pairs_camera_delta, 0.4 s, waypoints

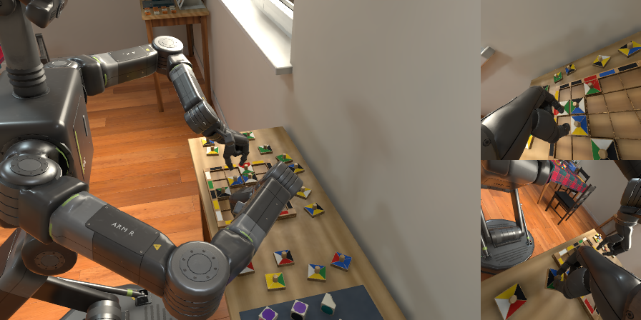R 8 167 994, 1 81 58, -66 -43 61, 0, tips 15 36 124, 16 58 126, 6 44 69, -10 40 61, -21 39 56. L -12 13 1200, 1 81 59, -79 37 -49, 12, tips 15 -28 124, 15 -66 126, 7 -43 69, -10 -41 62, -22 -40 55. Base. Camera 781, -1 -81 -58

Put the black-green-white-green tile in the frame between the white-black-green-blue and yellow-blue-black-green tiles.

R: position x=+10 y=-37 z=+23 rotation rx=+0.3 ry=+27.0 rz=+19.3 grip=-1 thumb thumb_x=+2 thumb_y=+9 thumb_z=-2 index index_x=+1 index_y=-8 index_z=-2 middle middle_x=+0 middle_y=+0 middle_z=-3 ring ring_x=+0 ring_y=+1 ring_z=-2 little little_x=+0 little_y=+0 little_z=-2 | L: position x=+10 y=-39 z=+51 rotation rx=+0.0 ry=+17.1 rz=+12.1 grip=-1 thumb thumb_x=+0 thumb_y=+0 thumb_z=+0 index index_x=+0 index_y=+0 index_z=+0 middle middle_x=+0 middle_y=+0 middle_z=+2 ring ring_x=+0 ring_y=+1 ring_z=+4 little little_x=+1 little_y=+2 little_z=+3 | base forward=+0 left=+0 turn_left=+0.0
